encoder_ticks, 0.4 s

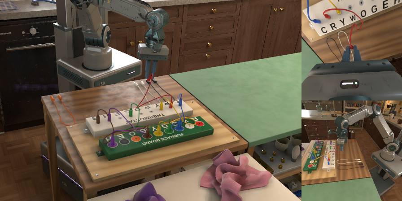R joints -121 -43 -108 89 -46 82 53, 564 -148 132, -3 -9 -100, -57 -82 9, 10. Torso joints 412. Base. Camera 1477 -1138 770, -59 65 -49, 72 69 5
667,1561,824,3059,1525,2982,2651,10,412,0,0,2048

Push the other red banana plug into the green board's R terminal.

609,1599,773,3064,1380,2831,2789,0,412,0,0,2048
